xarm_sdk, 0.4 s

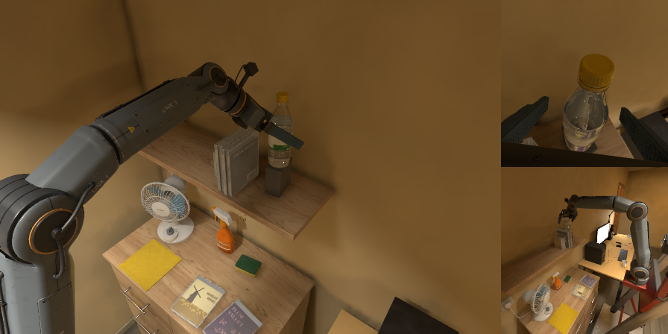R 731 -33 692, 67 -37 -64, -48 -88 0, 128. Camera 67 -434 1164, 62 49 -61, 62 -79 -1
arm.set_servo_cartesian([731.3, -32.9, 692.4, 179.9, -50.2, -28.4])
arm.set_gripper_position(850)

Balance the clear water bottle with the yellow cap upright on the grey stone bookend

arm.set_servo_cartesian([716.4, -25.0, 705.6, 179.9, -50.2, -28.5])
